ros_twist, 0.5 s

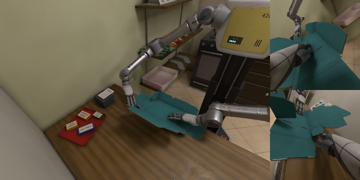R 539 -527 855, 8 12 -99, 55 82 14, 40, tips 30 104 101, 27 155 105, 5 165 110, -19 156 105. L 476 -106 833, 1 -14 -99, -3 99 -14, 36, tips 31 -108 96, 29 -155 105, 5 -165 110, -19 -156 105. Base. Camera 1059 24 1599, -56 -54 -63, -65 75 -7

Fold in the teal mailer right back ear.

right_twist: {linear: {x: -0.103, y: 0.086, z: 0.066}, angular: {x: -0.17, y: 0.09, z: 0.28}}
right_gripper: {position: 0.040}
right_thumb: {thumb_x: 0.000, thumb_y: 0.000, thumb_z: 0.000}
right_index: {index_x: 0.002, index_y: 0.000, index_z: -0.001}
right_middle: {middle_x: 0.000, middle_y: 0.000, middle_z: 0.000}
right_ring: {ring_x: 0.000, ring_y: 0.000, ring_z: 0.000}
left_twist: {linear: {x: 0.000, y: 0.000, z: 0.000}, angular: {x: 0.00, y: 0.00, z: 0.00}}
left_gripper: {position: 0.021}
left_thumb: {thumb_x: -0.003, thumb_y: 0.004, thumb_z: 0.005}
left_index: {index_x: 0.000, index_y: 0.000, index_z: 0.000}
left_middle: {middle_x: 0.000, middle_y: -0.002, middle_z: 0.000}
left_ring: {ring_x: 0.000, ring_y: 0.000, ring_z: 0.000}
cmd_vel: {linear: {x: 0.000, y: 0.000}, angular: {z: 0.000}}
